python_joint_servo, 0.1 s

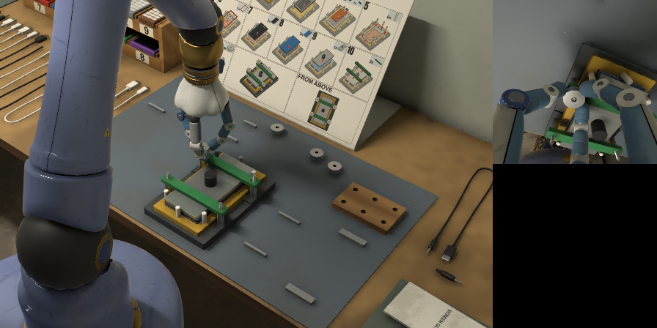R joints -23 24 -5 112 3 44 113, 459 134 65, 0 0 -100, -12 -99 0, 21, tips 0 -19 147, 16 6 145, -11 17 146. Torso joints 474. Base. Camera -268 -530 865, 60 47 -65, 63 -78 2
arm.servo_j([-0.398, 0.417, -0.087, 1.959, 0.050, 0.766, 1.974])
arm.gripper.move(0.021)
arm.move_thumb(0.000, -0.019, 0.147)
arm.move_index(0.016, 0.006, 0.145)
arm.move_middle(-0.011, 0.017, 0.146)
torso.move(0.474)
base.move(0.000, 0.000, 0.000)

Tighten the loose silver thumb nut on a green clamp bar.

arm.servo_j([-0.399, 0.416, -0.086, 1.962, 0.049, 0.767, 1.973])
arm.gripper.move(0.023)
arm.move_thumb(0.000, -0.021, 0.147)
arm.move_index(0.016, 0.007, 0.145)
arm.move_middle(-0.014, 0.016, 0.146)
